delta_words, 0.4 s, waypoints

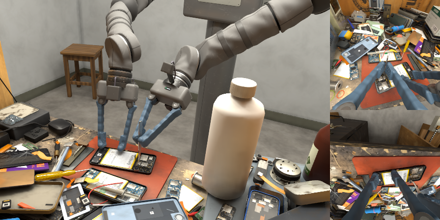R -115 423 598, -7 91 -42, 99 0 -16, 36. L -35 368 544, -48 57 -66, -79 3 61, 1. Camera 455, 3 47 88, 100 -6 0

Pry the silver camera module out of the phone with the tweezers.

R down 2 tipaway 0 L down 4 near 1 tipaway 0 close 1
